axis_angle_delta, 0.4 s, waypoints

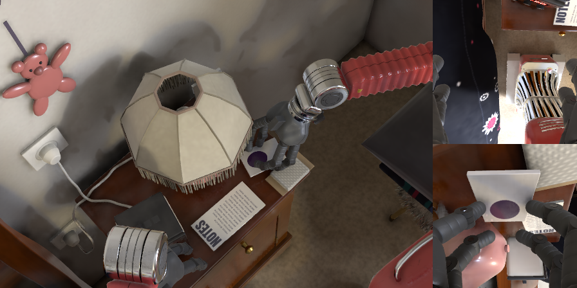R 632 -75 724, 18 56 -81, -95 30 -1, 42, tips 19 -27 146, 18 30 146, -18 20 145, -18 -20 145. L 522 268 909, 0 0 -100, 0 -100 0, 126, tips 18 74 147, 18 -74 147, -18 -74 147, -18 74 147. Camera 275 285 1941, 33 -23 -91, -69 -72 -6

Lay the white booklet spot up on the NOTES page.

right position: -3.6 3.4 0.0; rotation: 0.00 0.01 -1.00 22.5; gripper: 2.7; thumb: 0.0 1.0 -0.3; index: 0.0 -1.4 -0.4; middle: 0.0 -0.8 -0.3; ring: 0.0 0.7 -0.3
left position: 0.0 0.0 0.0; rotation: 0.06 -1.00 -0.03 0.1
